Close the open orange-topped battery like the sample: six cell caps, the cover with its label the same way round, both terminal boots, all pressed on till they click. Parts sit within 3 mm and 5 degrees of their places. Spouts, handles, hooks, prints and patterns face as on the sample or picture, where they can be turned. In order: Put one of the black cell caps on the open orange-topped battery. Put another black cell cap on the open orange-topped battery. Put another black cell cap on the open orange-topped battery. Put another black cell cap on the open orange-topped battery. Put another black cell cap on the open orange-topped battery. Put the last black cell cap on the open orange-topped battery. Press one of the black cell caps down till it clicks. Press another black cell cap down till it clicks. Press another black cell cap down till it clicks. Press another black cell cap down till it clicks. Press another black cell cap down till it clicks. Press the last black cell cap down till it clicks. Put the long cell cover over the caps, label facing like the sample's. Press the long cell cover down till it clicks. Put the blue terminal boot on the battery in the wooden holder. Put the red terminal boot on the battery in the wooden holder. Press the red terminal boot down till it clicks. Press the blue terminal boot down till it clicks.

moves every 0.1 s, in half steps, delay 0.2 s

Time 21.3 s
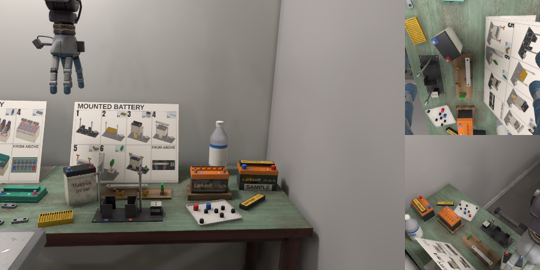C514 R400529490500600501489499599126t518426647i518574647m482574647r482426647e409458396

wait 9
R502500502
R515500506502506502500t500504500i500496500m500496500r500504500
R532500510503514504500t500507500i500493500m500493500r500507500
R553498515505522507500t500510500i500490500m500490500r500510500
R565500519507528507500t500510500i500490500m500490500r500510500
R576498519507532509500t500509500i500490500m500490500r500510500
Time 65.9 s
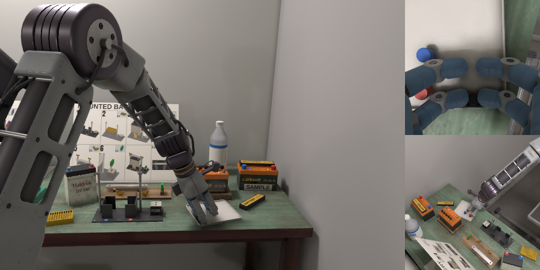C514 R507610451539591515536500407005t518489631i518510631m482512631r482488631e454499370

R487436567502488498500t500504500i500496500
R485434577500486498500t500504500
R486434581500486500500t500500499i500497498m500497499r500503499
R486438585502486500500t500500498
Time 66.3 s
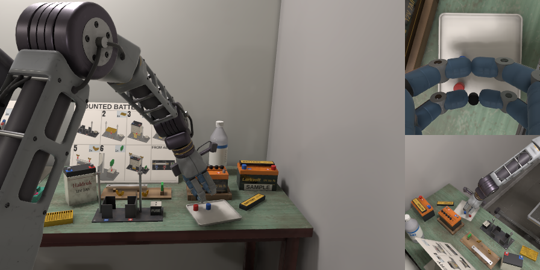C514 R506598461539590518542500409000t518493631i518506631m482514630r482487630e452498370

R485448589502486498500t500501498i500495498m500495499r500504499
R483464593502486498500i500496498r500504499
R484480595502486498500
R486500581502488498500
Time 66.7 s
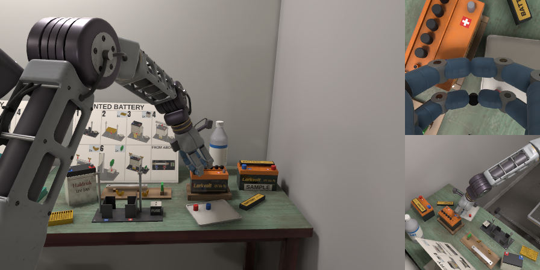C514 R503586479538590522551500414000t518492630i518505631m482512630r482488630e452503377

R488510558502490500500
R494510531502494500500
hold
hold
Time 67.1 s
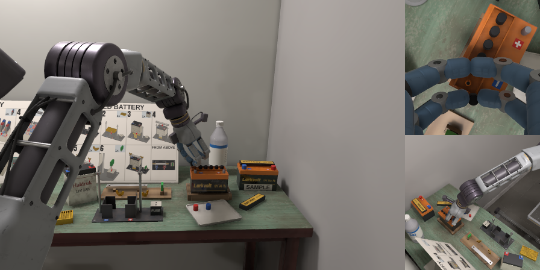C514 R500586493537589526558500418000t518492631i518505631m482512631r482489631e452511387

hold
R507502505i500498498
R512504512
R512508512
R509508509
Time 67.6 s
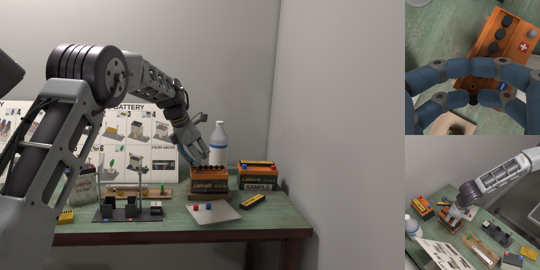C514 R500586494537589526558500418000t518492631i518505630m482512631r482489631e452513388

R505508503t500501499
R502510502
R500512500
R500514500
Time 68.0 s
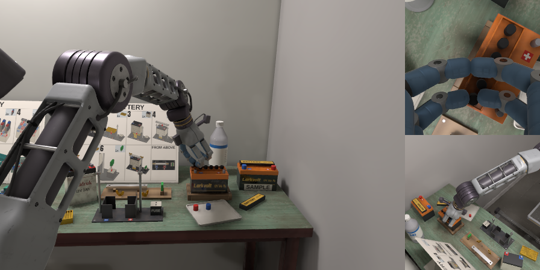C514 R502588496537589526558500418000t518493630i518505630m482512631r482489631e453515390

hold
hold
hold
R491496495
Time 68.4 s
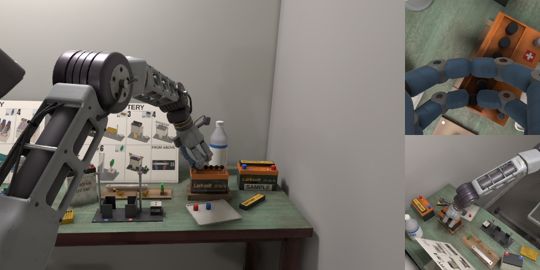C514 R502589496537589526558500418000t518492630i518505630m482512629r482488631e454515391

R484488488r500504498
R486486490
hold
hold
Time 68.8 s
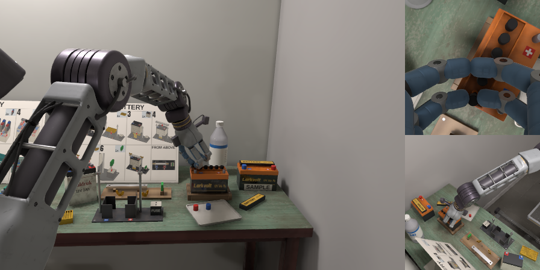C514 R501588495537589526558500418000t518492630i518505630m482512631r482488631e453514390

hold
R505502503
R509506505
R511508504
R507506503
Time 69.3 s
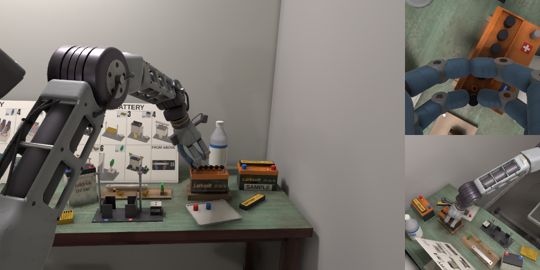C514 R500587495537589526558500418000t518492630i518505630m482512631r482489631e452513389

R505508503
R500510502
R500510500
R500510500
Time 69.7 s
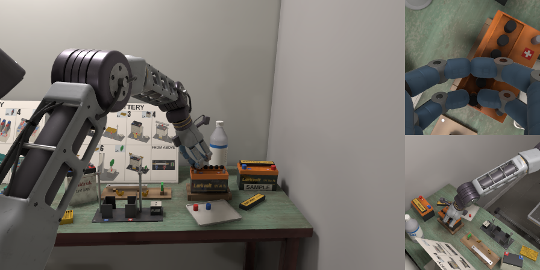C514 R502589496537589526558500418000t518492630i518505630m482512631r482489631e453514390

hold
Rm500499499
hold
hold
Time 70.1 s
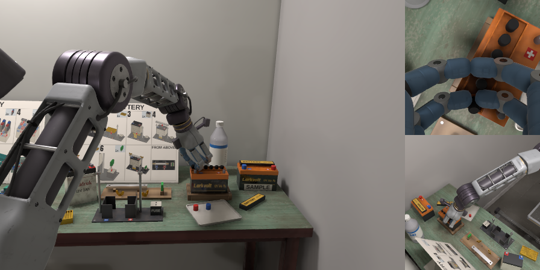C514 R502590496537589526558500418000t518492630i518505630m482510630r482491629e453515390

Rt500500499i500499499r500499500
Rt500496500i500505500m500502500r500497501
Rt500491501i500511501m500506501r500493502
Rt500491501i500512501m500507501r500493501
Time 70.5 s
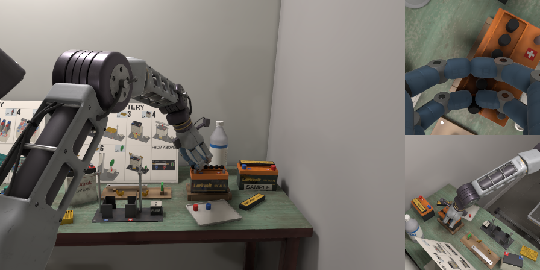C514 R502590496537589526558500418000t518492630i518505630m482510630r482491629e453515390

Rr500493501
R500500500i500504500m500505501r500493502
Rt500500499i500501500r500493503
Rt500501500m500506502r500492503
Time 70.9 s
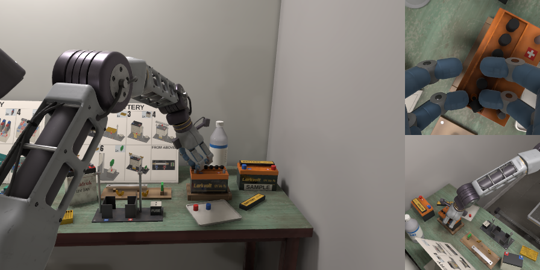C514 R502590496537589526558500419017t518483631i518516631m482514630r482488629e453515390

Rr500491504
R500498500m500507502
Rr500494503
hold
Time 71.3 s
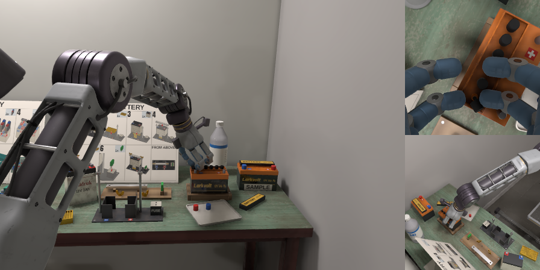C514 R502590496537589527558500419018t518483631i518517631m482515630r482484629e453515390

R500502500
hold
R500502500m500500501r500498502
Rr500499502
Rm500499501
R500498500502498498500m500499500r500500501
R500488500503492495500m500498500r500500501
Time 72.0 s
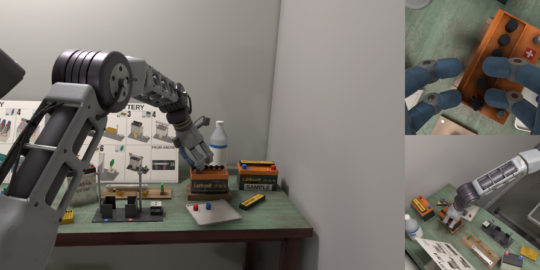C514 R502589496537589526558500418018t518483631i518517631m482520631r482480631e453515390

R498484500505484493500m500498499r500501500
R496484499509476491500r500502499
R494490499512470488500r500502499
R494492499514468488500r500502499
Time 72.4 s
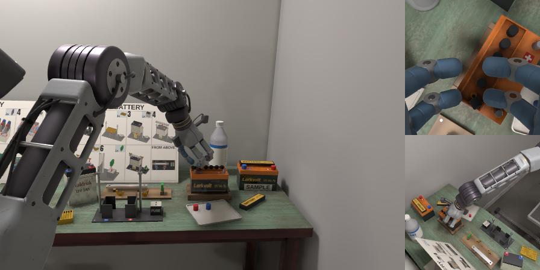C514 R502587496538587531564500423018t518483631i518517631m482518631r482481632e453513388

R493494497512470488500
R495494495514470488500
R493494495515468490500
R493498495515468492500
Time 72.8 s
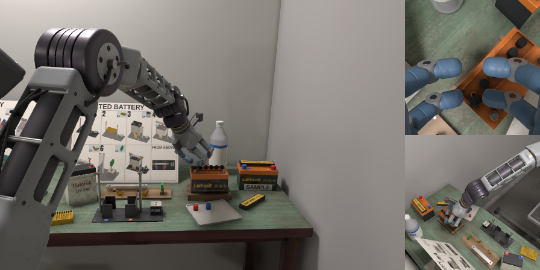C514 R500585496537580547579500439018t518483631i518517631m482518631r482483631e452506381

R491498495513472494500
R493498495511476494500
R497498496508484497500
hold
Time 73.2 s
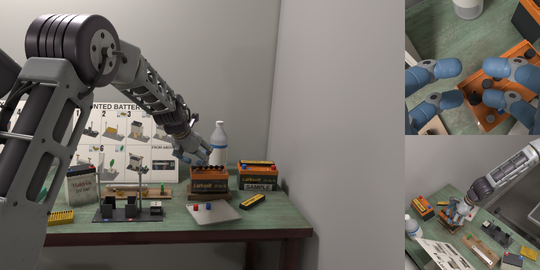C514 R498585496530573562590500457018t518483631i518517631m482518631r482483631e452502375

hold
hold
R500508500
R500514500
R500518500
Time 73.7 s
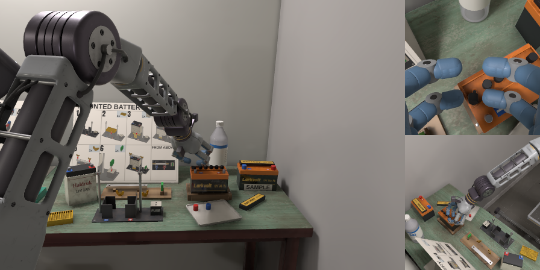C514 R498584495527571565592500461018t518483631i518517631m482518631r482483631e452501373

R500514500
R500512500
R500508500
hold
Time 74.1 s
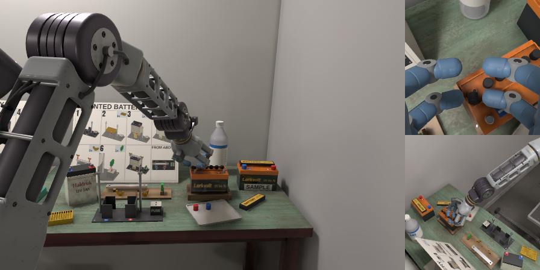C514 R498587495527571565592500461018t518483631i518517631m482518631r482483631e453502374

R500502500
hold
Rm500499500
Rt500501500i500498500m500498500r500502500
R500502498502500500500t500505500i500495500m500495500r500506500
Ri500495500
Rt500504500i500495500m500495501r500506500
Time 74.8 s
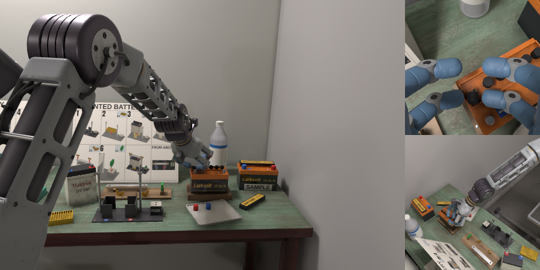C514 R498588495527571565592500461017t518484631i518517631m482517630r482484631e453502375

Rt500503500i500495500m500495500r500501499
Rt500503500i500495500m500495500
Rt500504500i500495500m500500499
Rt500504500i500495500m500501500
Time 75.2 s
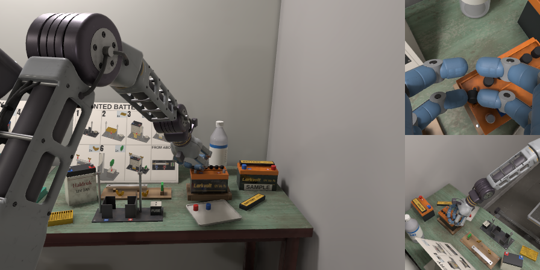C514 R498588495527571565592500461005t518489631i518510631m482512631r482487631e453501374

Rt500504500i500496500
R500500500t500500499i500499499m500499500
Rt500500498i500497497m500496498r500504498
hold
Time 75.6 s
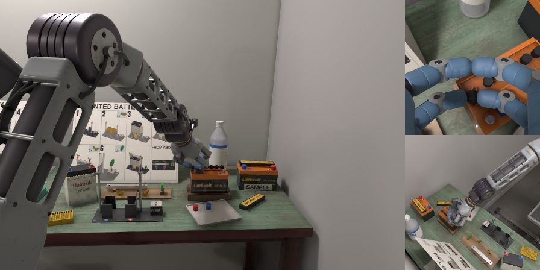C514 R498588495527571565592500461000t518493631i518506632m482512630r482486631e453502374

Rt500503499i500495498m500494498r500506498
Rt500502499i500497499m500497499r500504499
Rm500497499
hold
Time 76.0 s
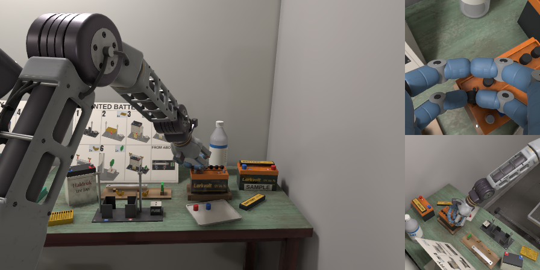C514 R498588495527571565592500461000t518493630i518505630m482510630r482487630e453502374

hold
R500498500
R502494500498500500500
R503484495494496501500
R506478489488490504500
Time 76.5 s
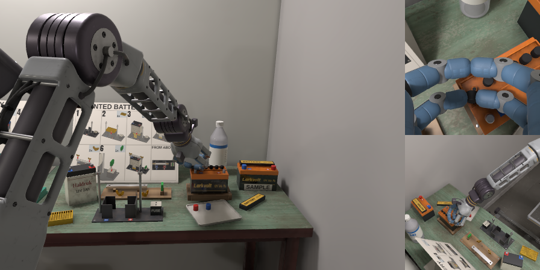C514 R498588495527571565592500461000t518493630i518505630m482510630r482487631e453501374

R514478474483482507500
R522486460475478510500
R524494454473476508500
R520504457471474508500
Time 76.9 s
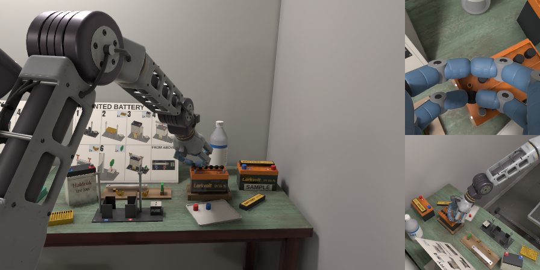C514 R500585492522576561594500467000t518493630i518505630m482510630r482487631e454501373

R520514457471474506500
R522522454470476504500
R523530452470476502500i500498499
R525538450470476502500
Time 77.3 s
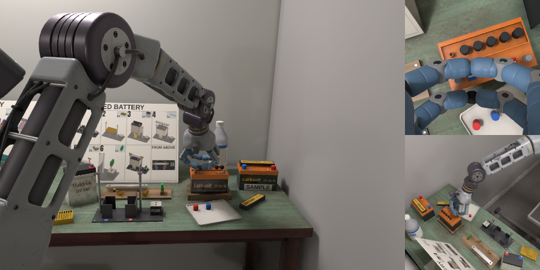C514 R504585483508588548599500484000t518493630i518505630m482510630r482487631e459502372

R526546446468476501500
R526550444467478499500
R525550448469478498500t500501500
R523548452469476496500
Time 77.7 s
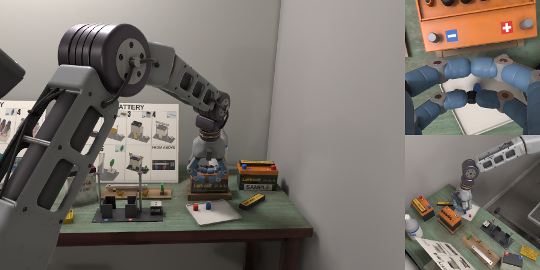C514 R508593472500596528600500501000t518493630i518505630m482510630r482487631e464505375

R520548455469476494500t500501499
R516546459471478494500
R512544470477482495500
R508538483485486496500
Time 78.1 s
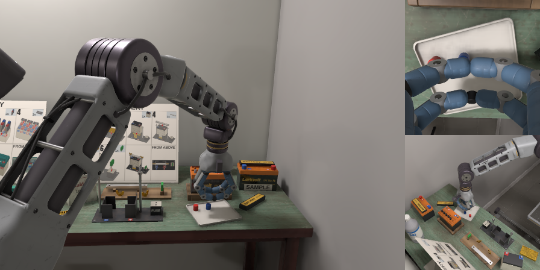C514 R513603461499600507598500518000t518492630i518505630m482510630r482487631e468510379

R503522492492492497500
hold
R500500500
hold
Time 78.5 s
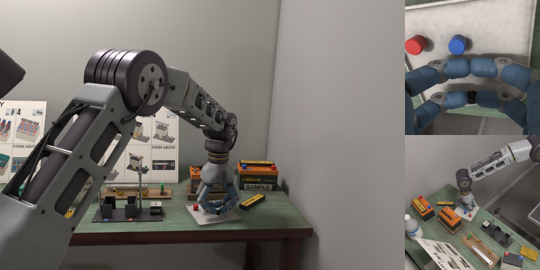C514 R515611456501600495596500528000t518492630i518505630m482510630r482487631e470514382

R500502500
R500506500
R500510500
R500512500
R500510500
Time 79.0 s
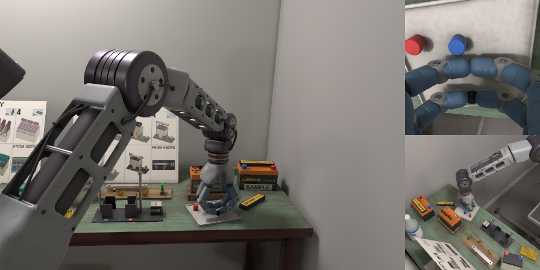C514 R515611456502600495596500528000t518492630i518505630m482510630r482487631e470514383

R500508500
hold
hold
hold
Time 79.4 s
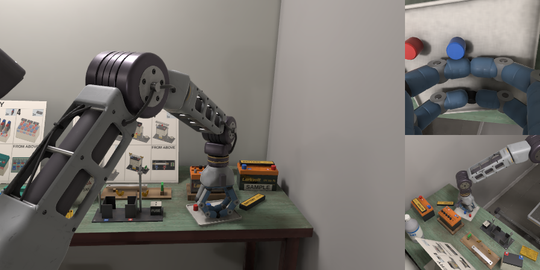C514 R515613456502600495596500528000t518492630i518505630m482510630r482487631e470515383

hold
R500502500
hold
R500504500
R500504500
